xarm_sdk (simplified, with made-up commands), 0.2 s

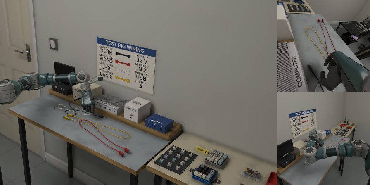R 43 -667 50, 4 -34 -94, -84 50 -21, 9, tips 18 30 106, 18 64 108, 6 43 74, -10 40 66, -22 39 60. Base. Camera -1449 115 903, 74 -55 -39, -58 -81 5
arm.set_servo_cartesian([43.3, -667.3, 50.2, -167.2, -15.6, -124.1])
arm.set_gripper_position(76)
arm.move_thumb(17.8, 30.1, 106.1)
arm.move_index(17.6, 64.2, 107.9)
arm.move_middle(6.4, 43.3, 73.9)
arm.move_ring(-9.8, 40.1, 65.9)
arm.move_little(-21.6, 39.3, 59.5)
base.move(0.0, 0.0, 0.0)

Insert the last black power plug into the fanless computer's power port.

arm.set_servo_cartesian([45.2, -679.5, 32.6, -167.3, -15.6, -125.6])
arm.set_gripper_position(77)
arm.move_thumb(17.7, 30.1, 106.9)
arm.move_index(17.8, 64.4, 107.9)
arm.move_middle(6.6, 43.4, 73.3)
arm.move_ring(-9.7, 40.3, 65.5)
arm.move_little(-20.9, 39.5, 58.8)
